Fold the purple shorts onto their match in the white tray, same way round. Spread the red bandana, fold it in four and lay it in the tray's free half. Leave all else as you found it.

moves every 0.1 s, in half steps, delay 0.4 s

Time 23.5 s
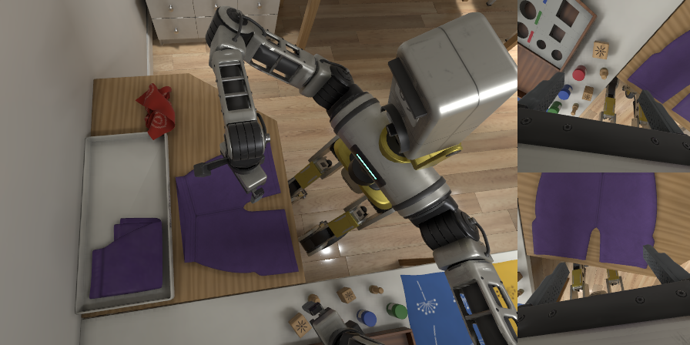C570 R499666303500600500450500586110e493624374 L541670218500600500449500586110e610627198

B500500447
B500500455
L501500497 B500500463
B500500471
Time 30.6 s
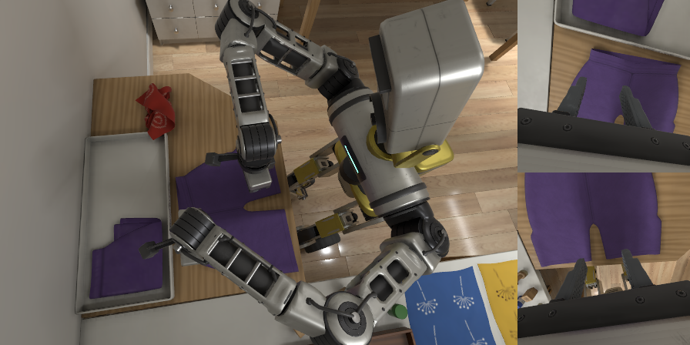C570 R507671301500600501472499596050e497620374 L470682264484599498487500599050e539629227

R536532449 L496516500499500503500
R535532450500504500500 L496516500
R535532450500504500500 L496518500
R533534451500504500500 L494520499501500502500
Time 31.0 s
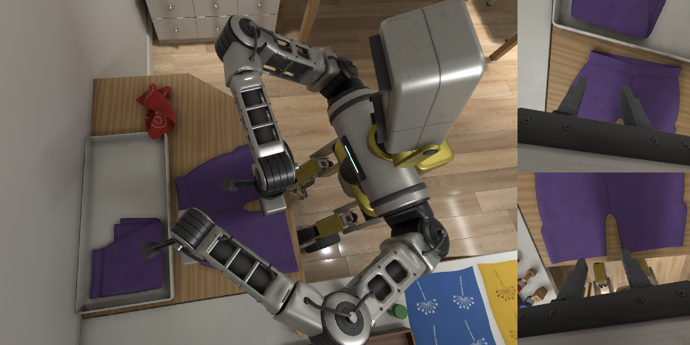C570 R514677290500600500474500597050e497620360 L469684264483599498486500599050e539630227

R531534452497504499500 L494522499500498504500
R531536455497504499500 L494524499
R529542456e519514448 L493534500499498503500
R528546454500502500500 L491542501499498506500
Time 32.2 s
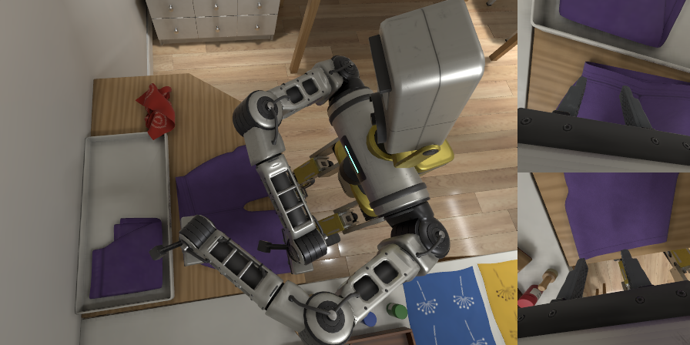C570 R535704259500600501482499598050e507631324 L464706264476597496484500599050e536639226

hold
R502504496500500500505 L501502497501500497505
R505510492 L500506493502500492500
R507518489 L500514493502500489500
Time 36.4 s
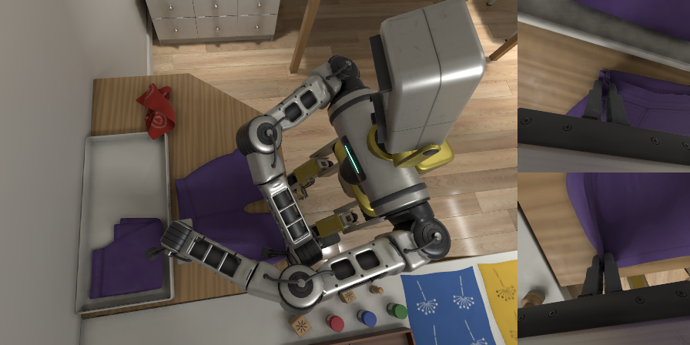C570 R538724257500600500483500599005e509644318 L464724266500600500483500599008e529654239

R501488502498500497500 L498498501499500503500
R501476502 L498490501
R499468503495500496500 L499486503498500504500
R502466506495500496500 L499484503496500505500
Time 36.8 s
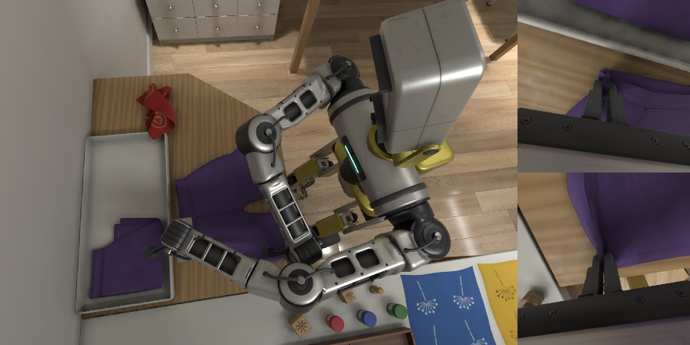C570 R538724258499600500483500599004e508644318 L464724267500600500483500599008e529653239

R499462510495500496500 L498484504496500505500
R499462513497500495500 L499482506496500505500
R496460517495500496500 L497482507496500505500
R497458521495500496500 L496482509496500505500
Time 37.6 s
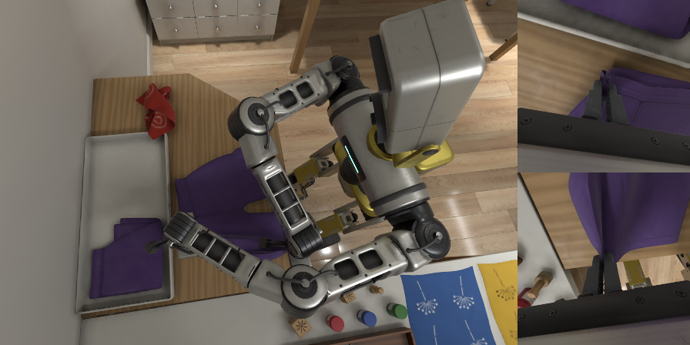C570 R537711261504600494483506598004e504638326 L464718268495600496483503598008e529649238

R492460548494498494500e480478562 L495482522494502506500
R491462553493500493500e480484569 L494482525494502506500
R490466559493500493500 L495484527494500506500
R489470561493498493500 L495486529494500506500
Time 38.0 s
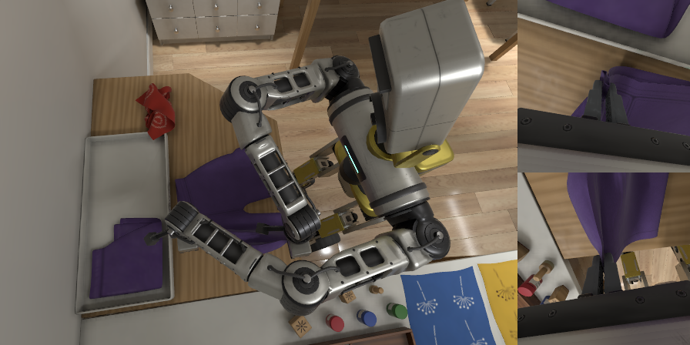C570 R536703266508599490483511598004e499633336 L463715271492599492483507598008e529646240

R488474564494498494500 L494488532494502506500
R489478569494500494500 L494488532494502506500
R487486572493498493500 L494490532493500507500
R487490572493498493500 L493494533494500509500
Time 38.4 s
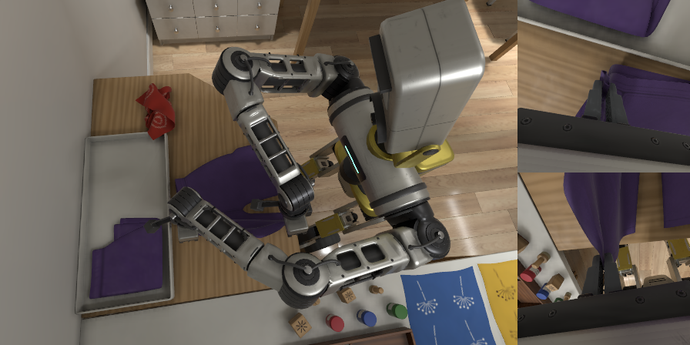C570 R534694279513598484484518597004e495630351 L462710277487598487483511598008e528643244

R487496572493498493500 L494498535494502506500
R487502572493498493500e515522599 L494498535494502506500e497494537
R487508572493498493500 L494500535493502507500
R488512571494500494500 L494502532493502507500
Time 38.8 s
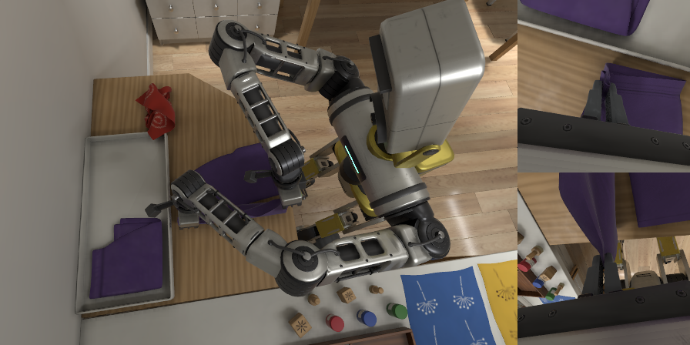C570 R532689292517596480484523596004e492631371 L461708283483597483483514598008e527641250

R489518566494498494500 L495506529494502506500
R490522563494498494500 L495508529495500508500
R491528560494498494500 L495510529494500506500
R490532556494498494500 L494512525494502506500
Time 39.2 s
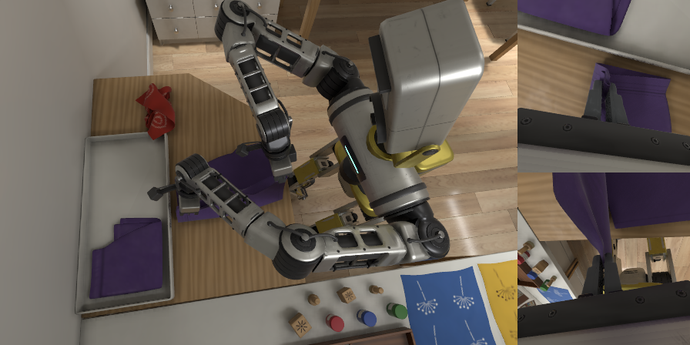C570 R528689310523594473484531594004e495637393 L460707291477595478484518597008e526641257

R490534549493498493500 L495514522494502506500
R492536543493498493500 L496514519494502506500
R494538539494498494500 L497516518494502506500
R495540534495498496500 L497516514494502506500e498520515
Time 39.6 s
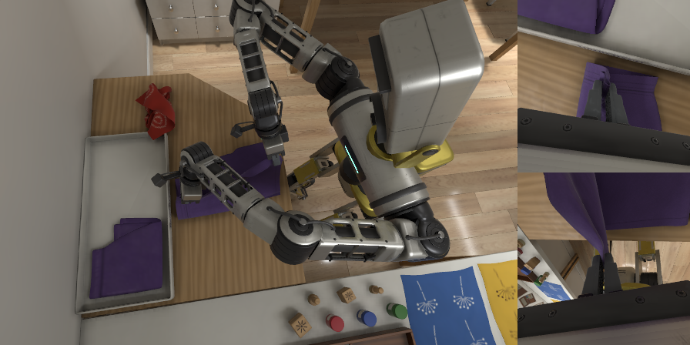C570 R526694324527591469484536592004e504646413 L459709298473593474483522596008e526642264

R497540528495498496500 L496516512494502506500e498528511
R496540524494498494500 L496516509496502505500
R497538518495498496500 L498516508496502505500
R497538514495500496500 L497516507496502505500
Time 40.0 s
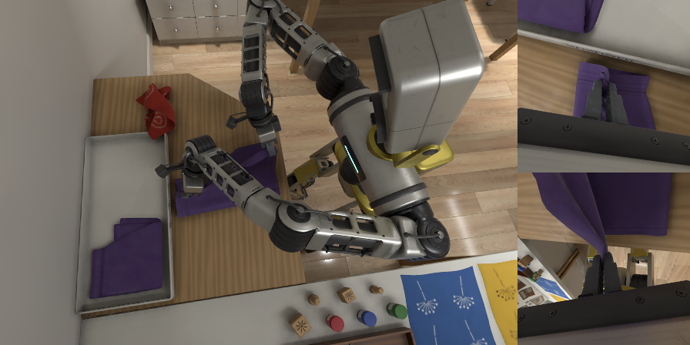C570 R524701333531588465485541590004e514652425 L458712302469591471484525595008e526645270

R499536510495500496500 L498516504496502505500e497520507
R500534507495498496500 L498516501496502505500e497524499
R499530503498498497500 L498514501e498518501
R499526503498498497500 L500512500497500502500e500516500
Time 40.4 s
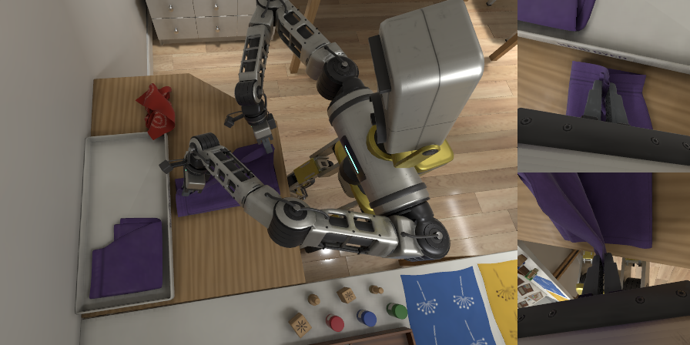C570 R523710339535585461485546588004e521656430 L458716305465588468484528595008e525649272

R500516500 L499506498
hold
hold
hold
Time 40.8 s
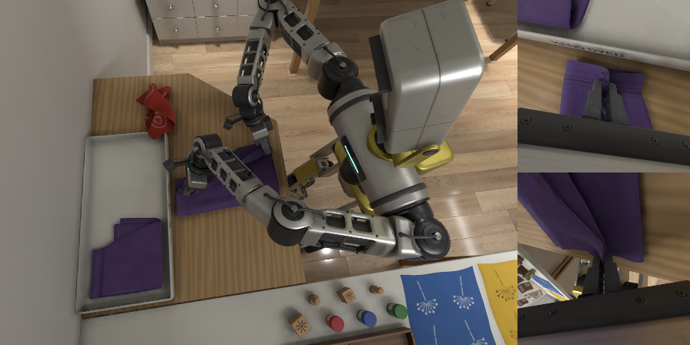C570 R523717340537583459485549586004e522657431 L457719306462586466484530594008e525653273

hold
R500498500499500498512 L499498498500500500510
R500496500499500498524 L499496498500500500520
R498496501 L498494501
R498494504500500500512 L499492503500500500512
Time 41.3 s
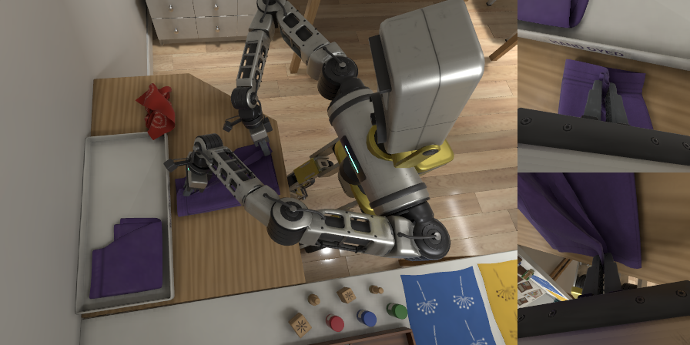C570 R523720341538583459485550585004e522658431 L457720306462586465484531594008e525655273

R495490508 L502490503
R494486509500500500506 L504486507500500500506
R492478510 L507480507
R490472511500500500504 L510472508500502500504
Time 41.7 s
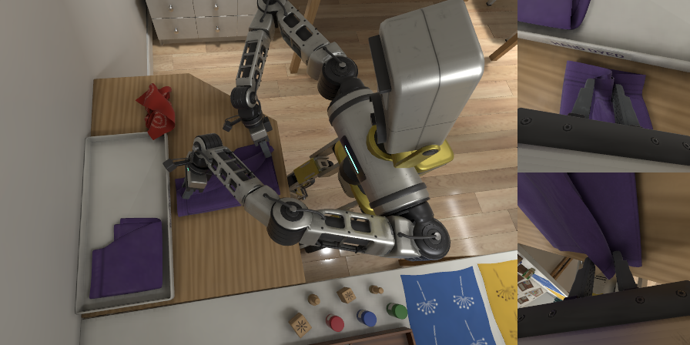C570 R523719341539582458485550585028e522658431 L457719305462586465484531594028e525654273

R488464510 L513462506
R485456510 L517456504
R484450508 L519450500
R484450505 L521450499e504460483
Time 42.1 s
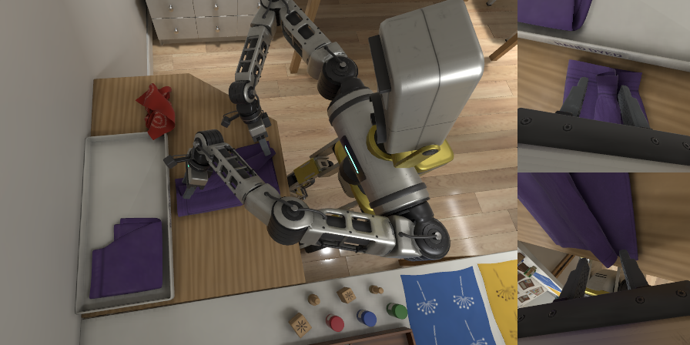C570 R521715343539582458485550585050e524657432 L458715307462586465484531594050e525653273

R488460500 L520458494
R492470498 L515470493
R494484499 L508486495
hold
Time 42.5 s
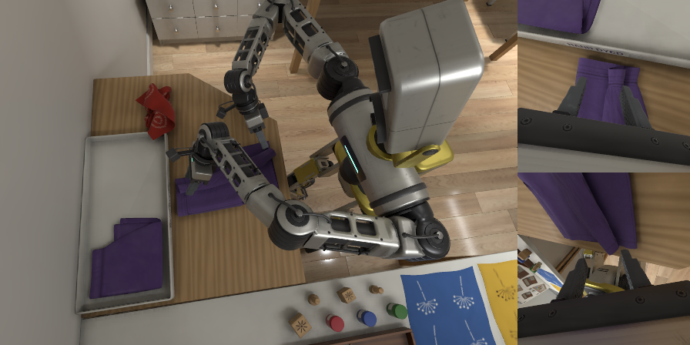C570 R518705345539582458485550585050e526655433 L462705308461586466484531594050e525647270

L500500500
hold
R500500500500500500540 L500498500500500500530
R497500499504504502540 L504494491502504499500
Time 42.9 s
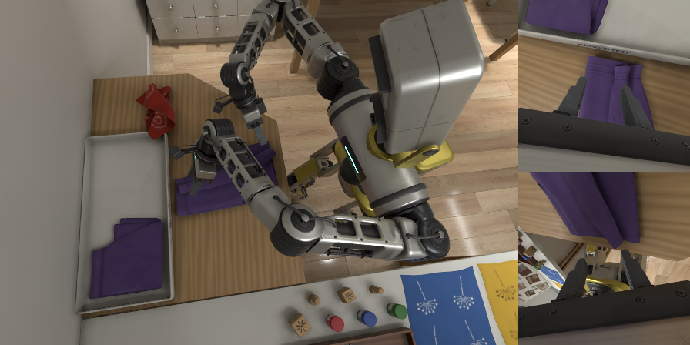C570 R516700345539582458485550585050e526654433 L465700306462586466484531594050e526641267

R494498499507510503540 L506488480504510495500
R493496497508514505527 L511480465508518490500
R491496496510518508500 L517474459511522488500
R488498496513520509500 L517472456511524488500
R487498494511522507500 L517472456511524488500
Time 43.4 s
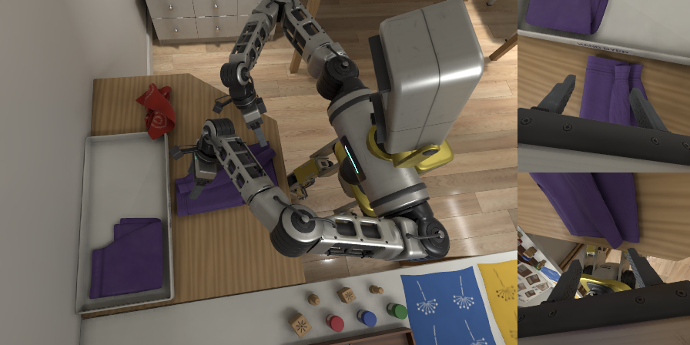C570 R516700345538583459486549586083e526654433 L465699306461586466486531594080e526640265

R487500494511522507500 L518476458510524486500
R487500494513520509500e487488491 L520476457510524486500e524492433
R487500494513520509500 L521478458510526486500e524494440
R487500491511520507500 L520480461510526486500e524500445
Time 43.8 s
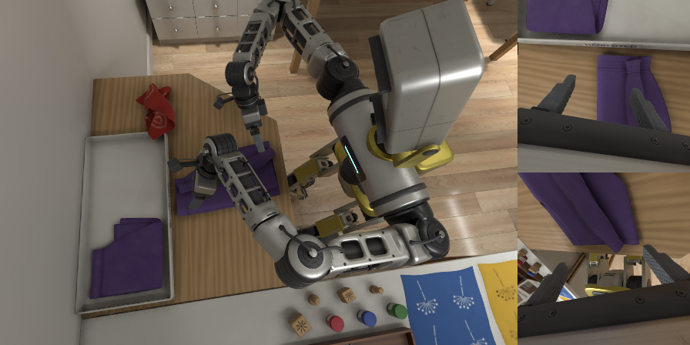C570 R514699344528588461495542591110e525654433 L468694297464591478503524597080e528637250

R487502491512522504500 L520482461507526489500
R486502490511526502500 L520482461502526489500
R489502486511528502500 L522484460499526491500
R489502483513526501500 L525484461499528491500
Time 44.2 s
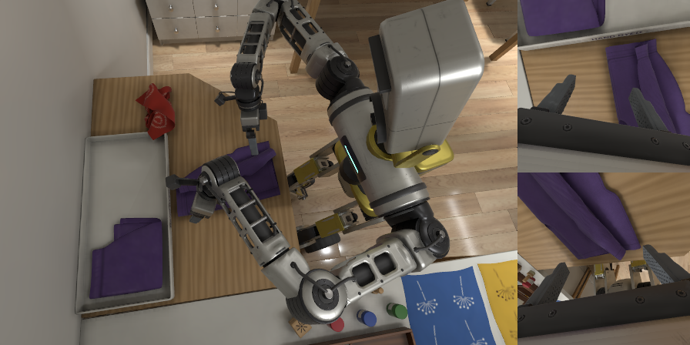C570 R511699343517592465508534594110e522652431 L472688288470595492523515596080e533636235

R487504480512526500500 L525484461499528491500
R486506478512528500500 L525486461499528491500
R487506475512528500500 L524486463499528491500
R487506472510528501500 L527486464499528491500
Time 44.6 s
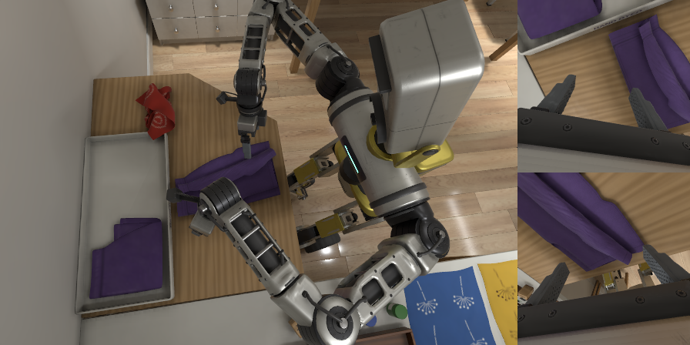C570 R508700341510595470523527594110e517650427 L476685281477597500541510591080e538636226

R487508472511528502500 L527486464497528492500
R487508472513528501500e464482450 L526488467497528492500e517492482
R488508470512526500500 L525490468499528491500
R488508470510526501500 L525490468499528491500
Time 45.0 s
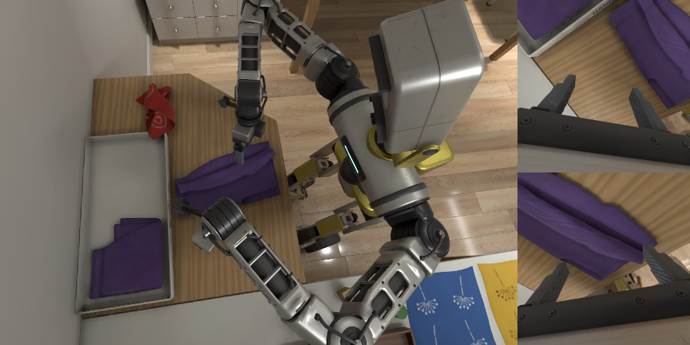C570 R505701335504598479544517588110e509648419 L483681271484599504562506578080e542637218

R488510470510528501500 L526490470497528492500
R486510471509528499500 L525490472496526493500
R486514466506528498500 L523492473495526496500
R486518464505530497500 L522494474496528498500
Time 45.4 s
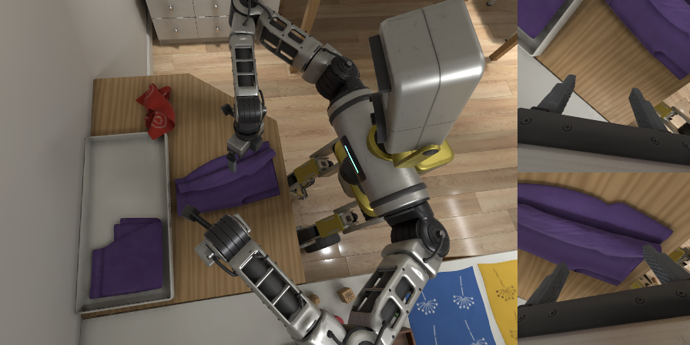C570 R503702329499599487561510579110e501645408 L488678264491599506577503563080e547636214

R485520462505530497500 L522494474496528498500
R485522462503528498500 L523494476494528499500
R486522464504526500500 L520494480494524499500
R487520468504522500500 L518496484496520498500
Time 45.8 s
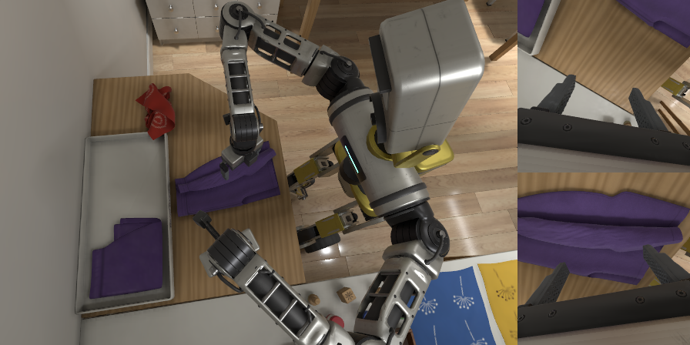C570 R500704323498600494575506566110e495644397 L493677258497600505588500548080e550636210

R491516475502516499500 L511498488496516498500
R494512483502512499500 L509498492497512499500
hold
hold
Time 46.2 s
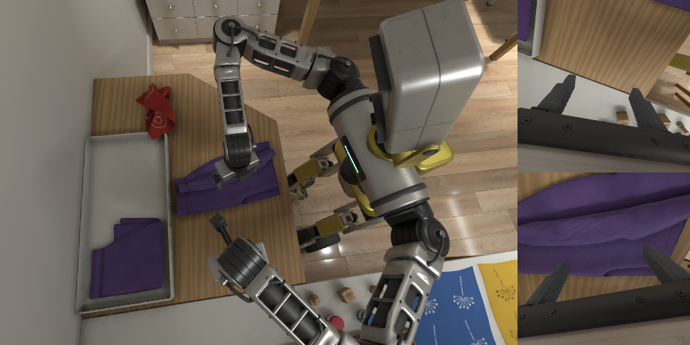C570 R497710314499600499589501546110e491646386 L499675252499600502596501527080e554637207

R500500500
hold
hold
R500504500
